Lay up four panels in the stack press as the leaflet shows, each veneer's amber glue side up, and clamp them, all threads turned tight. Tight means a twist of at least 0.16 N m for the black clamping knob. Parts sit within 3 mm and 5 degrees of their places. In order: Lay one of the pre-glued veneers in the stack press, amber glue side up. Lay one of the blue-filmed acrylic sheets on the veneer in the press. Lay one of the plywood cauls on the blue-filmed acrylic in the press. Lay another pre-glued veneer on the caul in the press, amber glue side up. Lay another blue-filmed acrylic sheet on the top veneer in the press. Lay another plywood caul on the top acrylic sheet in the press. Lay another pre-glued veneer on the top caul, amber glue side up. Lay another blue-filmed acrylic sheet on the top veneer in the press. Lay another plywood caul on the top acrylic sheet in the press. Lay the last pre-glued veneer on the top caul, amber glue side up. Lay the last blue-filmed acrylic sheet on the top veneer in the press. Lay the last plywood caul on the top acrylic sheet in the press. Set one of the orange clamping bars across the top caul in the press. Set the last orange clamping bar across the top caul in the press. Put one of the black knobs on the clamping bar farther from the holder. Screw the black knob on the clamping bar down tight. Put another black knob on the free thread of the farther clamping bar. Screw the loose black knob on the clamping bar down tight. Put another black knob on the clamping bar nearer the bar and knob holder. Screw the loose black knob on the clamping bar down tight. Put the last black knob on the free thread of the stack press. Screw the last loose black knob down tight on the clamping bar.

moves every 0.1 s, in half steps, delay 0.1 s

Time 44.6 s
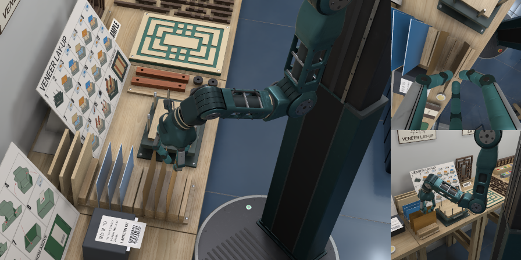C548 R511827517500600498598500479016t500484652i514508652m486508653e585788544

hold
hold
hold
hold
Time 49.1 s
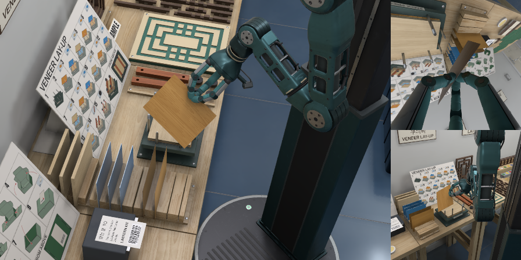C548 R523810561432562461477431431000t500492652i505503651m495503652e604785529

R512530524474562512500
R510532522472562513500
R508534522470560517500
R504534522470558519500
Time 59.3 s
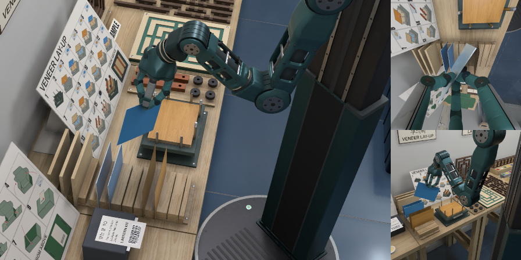C548 R493800544475593472572499431000t500491652i506503651m494503652e570786545

R539518549460556509500i475482478m526482476
R539520545460556509500i475482478m526482476
R541522543460556509500i475482478m526482476
R541522537460556509500i475482478m526482476
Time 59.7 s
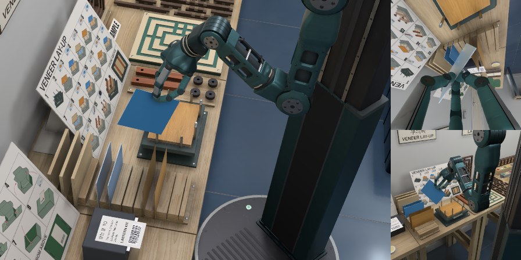C548 R500804553455580461539478411000t500491652i506503651m494503652e586788545

R539522533460556507500i475482478m525482476
R537524531462556507500i476482478m525481476
R537526529462556507500i476482478m525481476
R538526525460556509500i476481478m525481476
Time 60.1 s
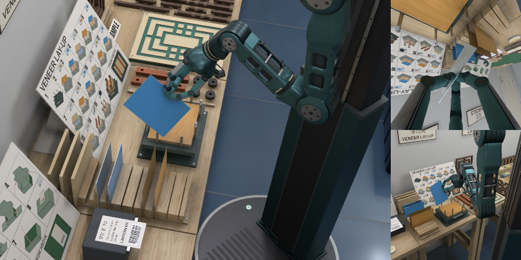C548 R508808561434565462504452412000t500491652i506503651m494503652e599787539

R536524523460556509500i476481478m525481476
R534524521460556509500i476481478m525481476
R532526519460554509500t500526483i476481478m525481476
R530528517460554509500i476481479m525481477
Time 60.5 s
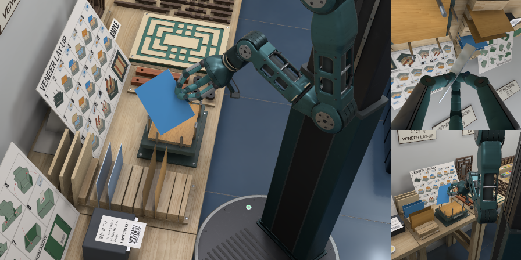C548 R515813566417551475476428435000t500491652i506503651m494503652e607784528

R528528515458554511500i476481479m525481477
R526530516458554511500i476481479m525481477
R524532516460554511500i476481479m525481477
R518532514462548511500i477481479m525481477
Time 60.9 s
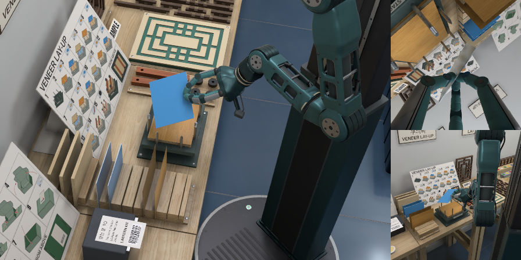C548 R520819570408539497463411473000t500491652i506503651m494503652e611781519

R514530512466542511500i477481479m525481477
R510522510476530508500i477481479m525481477
R506514506486518504500i477481479m524481477
R502506504494508502500i477481479m524481477
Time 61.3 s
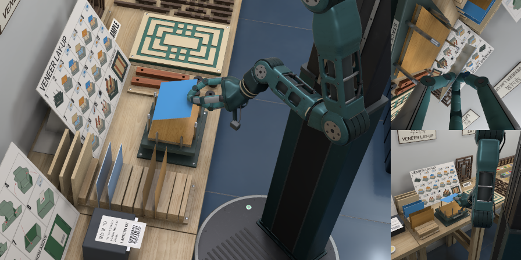C548 R523825573407535514466406503000t500491652i506503651m494503652e611779515

Ri477481479m524481477
R500500500i477481480m524481477
R500500498500500500500i477481480m524481477
Ri477481480m524481477
R500500500i477481479m524481477
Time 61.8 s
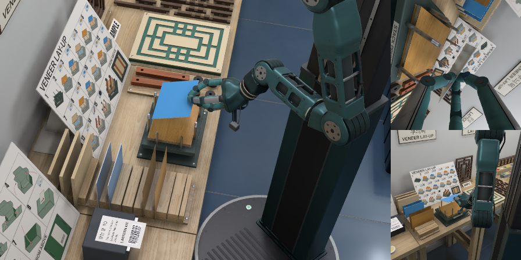C548 R523825574407534516466406505000t500491652i506503651m494503652e611779514

Ri478481479m524480477
Ri478481479m524480477
Ri478481480m524480477
R500506500i478481480m524480477
R498514500500500498500t500526482i478481480m524480477
R498528500498500496500i478481480m524480477
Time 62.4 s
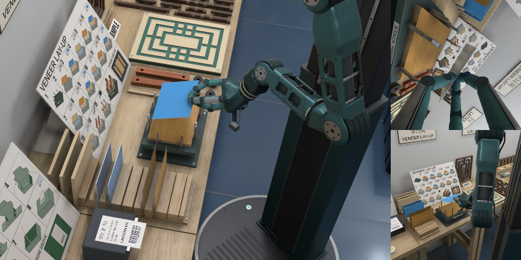C548 R523826574407534515466406505000t500491652i506503651m494503652e611779514

R498542500498498496500i478481480m523480477
R498550500498498496500i478481480m523480477
R496550500498498496500i478481480m523480477
R498542500500500496500i479481480m523480477
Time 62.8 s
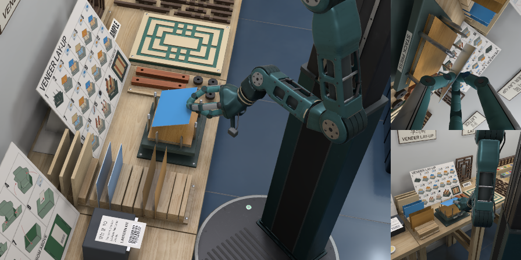C548 R523834573408537514464407506000t500491652i506503651m494503652e610780517

R500530500500500496500i479481480m523480477
R500518500i479480481m523480478
R500508502t500520487i482486486m519486484
R500504500t500507496i494494496m507494495
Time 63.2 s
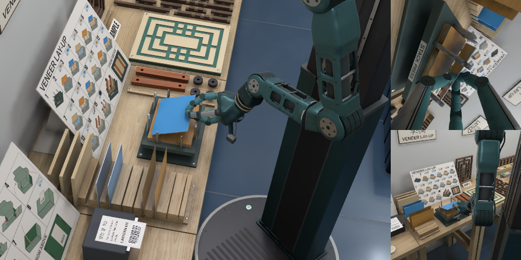C548 R522841573409539514462408506000t500491652i506503651m494503652e609781519

R500502500t500499500i501500500m499500500
Rt500499500
Rt500499500i501501500m499501500
Rt500499499i502501499m498501499
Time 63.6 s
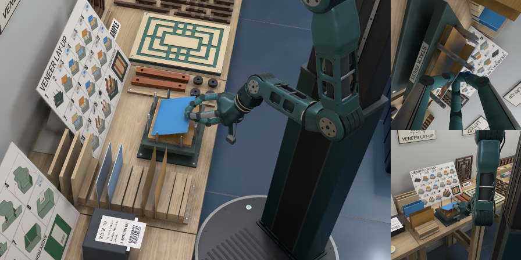C548 R522841573409539514461408506003t500488653i507504652m492504652e609781520

Rt500497499i503502499m497502499
Ri504502500
Ri502501500
hold
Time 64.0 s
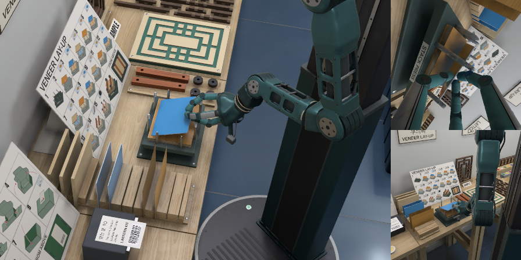C548 R522841573409539514461408506010t500485652i510506651m490506651e609781519

hold
R504502500
R508506498
R516512496
R524514494
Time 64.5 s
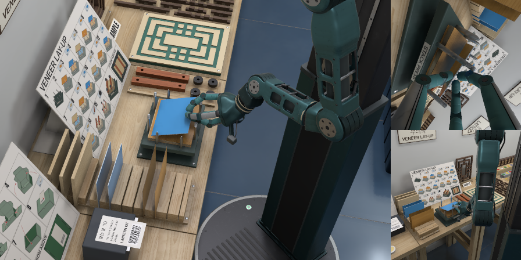C548 R523842573409539514461408506010t500484652i511506651m489506651e609781519

R534504495500500498500
R538490493500500496500
R536464493498500490500t500501501i501501501m498501501
R530442495498498486500t500497501i505503501m495503501
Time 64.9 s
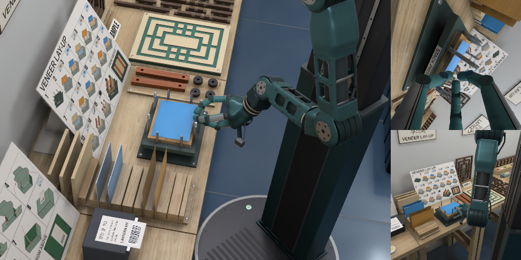C548 R530843572410540514460409506010t500485652i511506651m489506651e606779512

R516432494504490482500t500496500i506503501m494503501
R496434496510478482500t500496500
R472452495518460486500
R454472495524446490500i502501500
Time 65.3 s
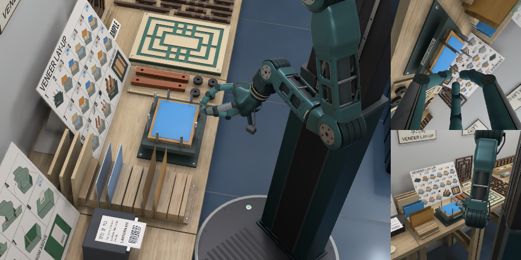C548 R533830571414551509449414500020t500481652i516509652m484509652e608778510

R440488491532434495500
R430494489536426497500
R424498487538424497500
R422496485538426499500
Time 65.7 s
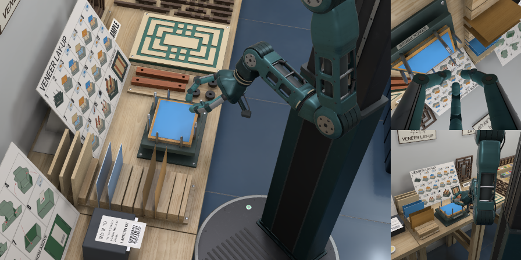C548 R522826568419556482455421458023t500480653i517510652m483510653e607783525

R418494478540426499500
R416492476542426499500
R414490472542428499500
R413490466542430499500
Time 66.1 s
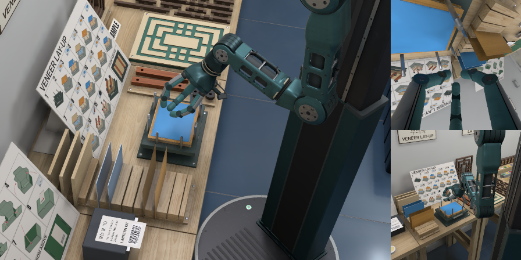C548 R505825563437566459488440421023t500480653i517510652m483510653e596787540

R411490460544430499500
R411490456546428501500
R411490452548430499500
R411490448548432499500
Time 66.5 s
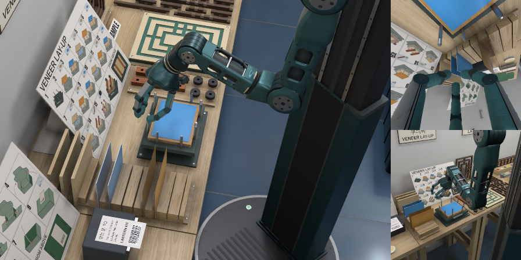C548 R487824554460580455534468412023t500480653i517510652m483510653e578788547

R413492442548432499500
R413498436550432501500
R417504430550434501500
R421510429550436503500
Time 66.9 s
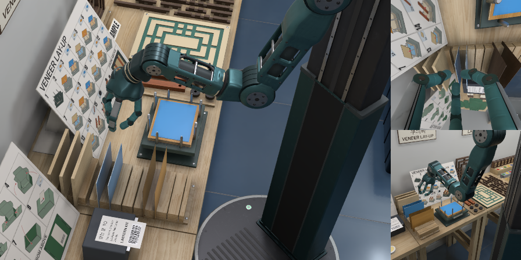C548 R469823542480594472574496433023t500480653i517510652m483510653e558783545

R431516435546442505500
R443520443538450505500
R461518459528464503500
R476512476516478502500
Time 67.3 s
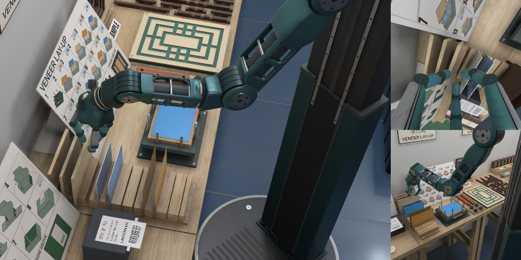C548 R455826529484599498595514473023t500480653i517510652m483510653e545777537

R490506490506490502500
hold
R500500502500500502500
hold
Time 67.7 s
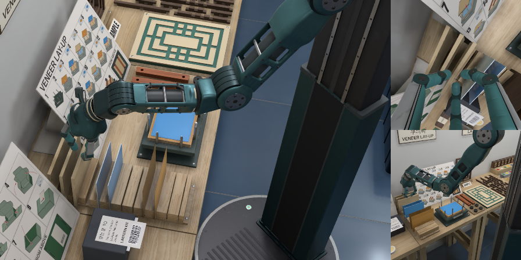C548 R451827525483599504597517484023t500480653i517510652m483510653e543775535

hold
hold
R502506500
R502514500
R500522500
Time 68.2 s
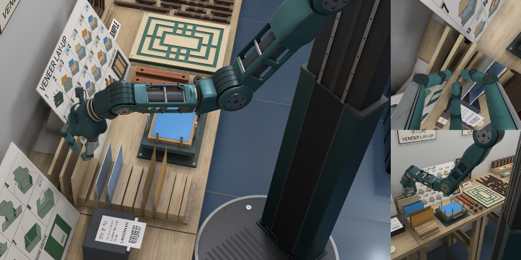C548 R451828525482598504597518484023t500480653i517510652m483510653e543775535

R500526500
R500528500
R500526502t500503500i498499500m503499500
R498518500t500505500i496498500m504497500
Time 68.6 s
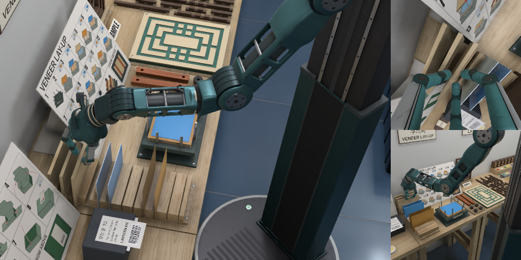C548 R452833525483598504597518484023t500480653i517510652m483510653e543775535

R500508500t500505500
R500502500t500505500i496498500m505497500
Rt500500499i496498500m505497500
R500504500t500500499i496498500m506497499
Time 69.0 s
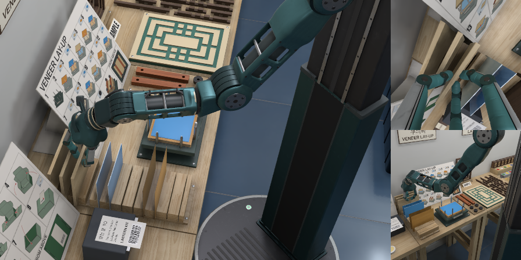C548 R451835526482598504597518484015t500485653i514508652m487508653e543775535

Ri495497500m506496499
Ri495497500m506496499
R500500500i495497499m506497499
Rt500502499i494497499
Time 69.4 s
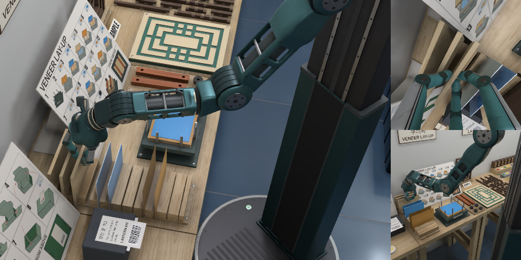C548 R451836526483598504597518484010t500482653i510506653m491505654e543775535

Rt500507497i493496496m508496495
R500498500t500517492i483490487m519489486
R500492498498500496500t500525486i473485477m528484476
R498482498498500492500t500528484i472484475m530483473
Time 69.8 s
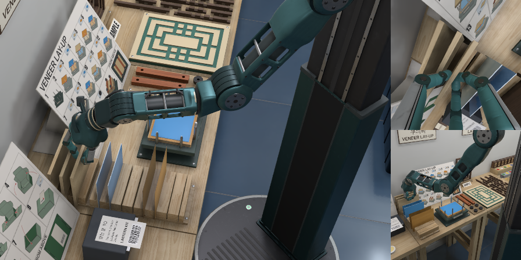C548 R452836526483599503597517484004t500482653i506503651m494503652e543775535

R494464498498500488500t500527484
R494446496496500486500
R496422496496500486500
R502404496498500488500
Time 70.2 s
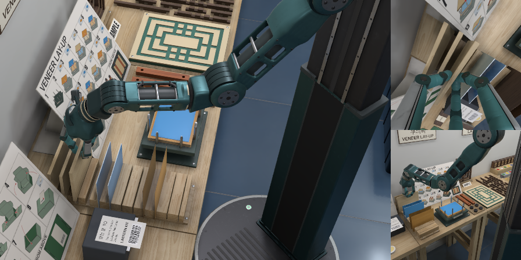C548 R451827525492600501598508484003t500483652i505503651m495503652e538772535

R512394502498504494500
R522394512496510502500
R537410531494522510500
R549430547488532516500
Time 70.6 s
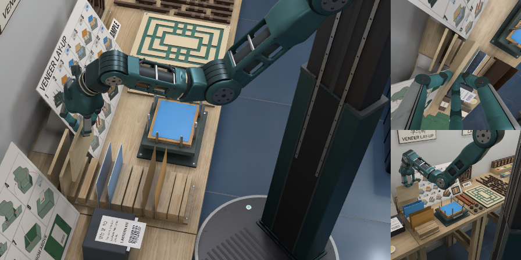C548 R454806526494600499597506478003t500484652i505503651m495503652e536770535

R559456561480542518500
R563476567472550519500
R563492567466554519500
R561502561462552519500
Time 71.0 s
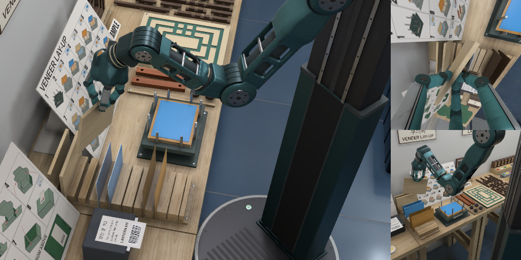C548 R466797539478597487584512447003t500484652i505503651m495503652e547778541

R557510555460550517500
R555516551458550517500
R555520547458550515500
R555520543456548513500
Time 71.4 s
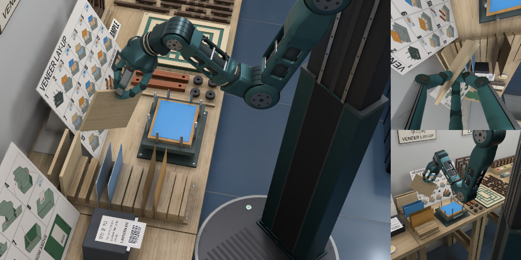C548 R477799550458586470558500418003t500484652i505503651m495503652e564785547

R553520539456548511500
R555522537456548511500
R555524533456548511500
R553524529456548509500
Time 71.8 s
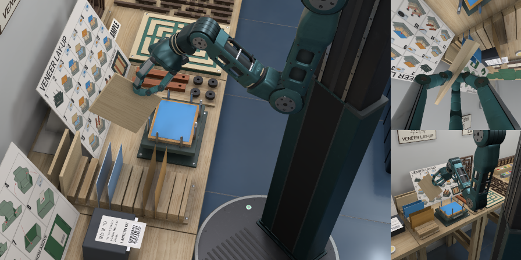C548 R488804559439570462528474407003t500484652i505503651m495503652e582788546

R554522527454548509500
R554524523454550507500
R554526521454550507500
R552524519456548507500
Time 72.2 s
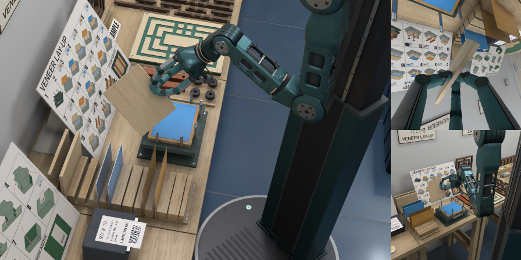C548 R499808564423554466497444417003t500484652i505503651m495503652e596787540

R552524517456548507500
R550524513454548507500
R550526511454550507500
R550526511456550507500
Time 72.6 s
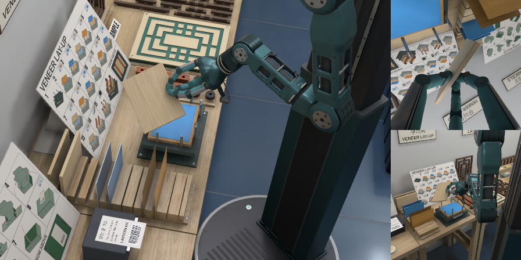C548 R509813568411540480476420445003t500484652i505503651m495503652e606785530

R548528511456550507500
R546528509458548505500
R544528509462544505500
R538526509468540503500
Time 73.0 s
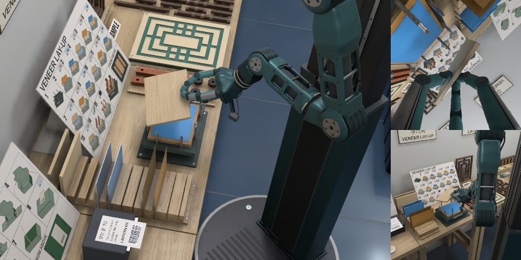C548 R519819571406534502466407484003t500484652i505503651m495503652e611781519

R528520507476530502500
R518514504486518500500
R508506502494508500500
hold
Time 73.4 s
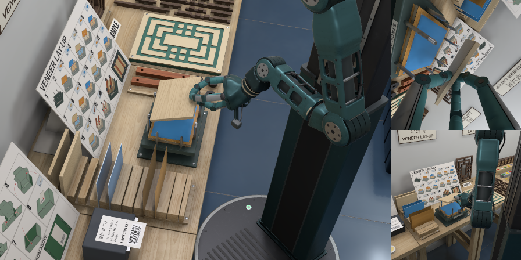C548 R524823573408535515466406505003t500484652i505503651m495503652e611778513

hold
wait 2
R500508500
R498518500
R498530500
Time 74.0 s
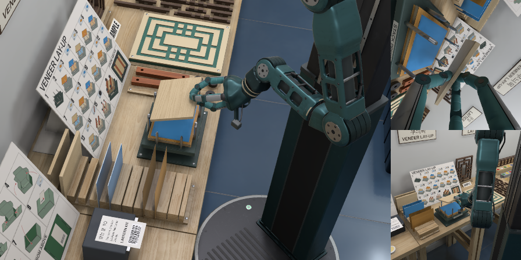C548 R524823573408535516466406505003t500484652i505503651m495503652e611778513

R500542500500502502500
R500552500502502506500
R502556500502500508500
R502552500502500508500
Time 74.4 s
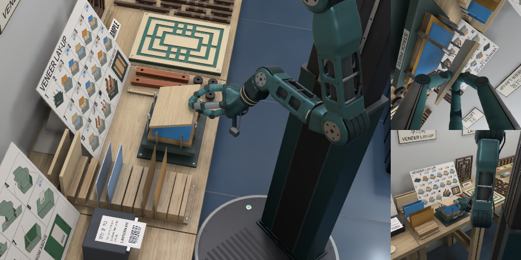C548 R524832573407533516467406505003t500484652i505503651m495503652e611779514

R502544500502500508500
R502532500502500508500
R502522500502500508500
R502512500502500506500
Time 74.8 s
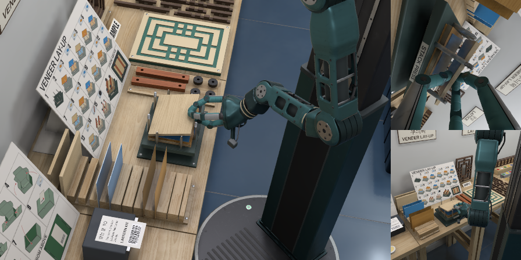C548 R524841573405527516474404504003t500484652i505503651m495503652e607780514

R502506500t500520489i479488483m523487482
R502504498t500507497i492495495m508495495
R500502498500500502500t500499500i501500500m499500500
Rt500499500
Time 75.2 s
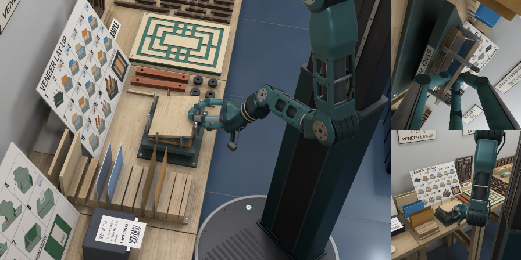C548 R524843573404524517476403503003t500483652i506503651m494503652e605780514

Rt500499500i501501500m499501500
Rt500499499i501501499m499501499
Rt500498499i502501499m498501499
hold
